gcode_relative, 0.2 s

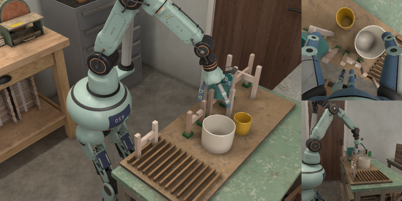R 483 211 219, 30 16 -94, 1 -99 -16, 142, tips 0 -85 145, 73 42 145, -73 42 145. Base. Camera 1064 -888 1118, -53 59 -61, 75 66 -1

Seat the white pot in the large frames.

G91 G1 X28.3 Y-36.3 Z-14.8 A0.0 B0.2 C0.0 S142.1
M100 (thumb) 0.0 -2.5 -1.8
M100 (index) 1.6 1.1 -0.9
M100 (middle) -3.3 2.3 -2.2
